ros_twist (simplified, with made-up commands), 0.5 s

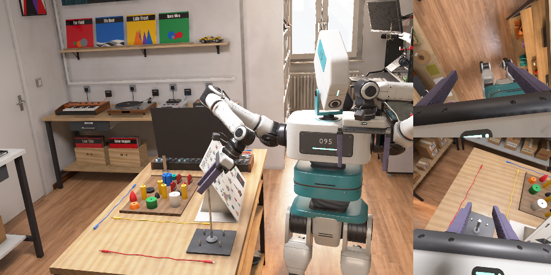R 437 -417 246, 26 -61 -75, -92 -38 0, 52. L 345 143 352, 0 0 -100, 0 -100 0, 128. Base. Camera 1690 181 890, -87 -39 -31, -39 92 -7

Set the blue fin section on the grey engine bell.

right_twist: {linear: {x: -0.122, y: -0.176, z: 0.089}, angular: {x: 0.01, y: -0.01, z: -0.47}}
right_gripper: {position: 0.055}
left_twist: {linear: {x: 0.000, y: 0.000, z: 0.000}, angular: {x: 0.00, y: 0.00, z: 0.00}}
left_gripper: {position: 0.128}
cmd_vel: {linear: {x: 0.000, y: 0.000}, angular: {z: 0.000}}
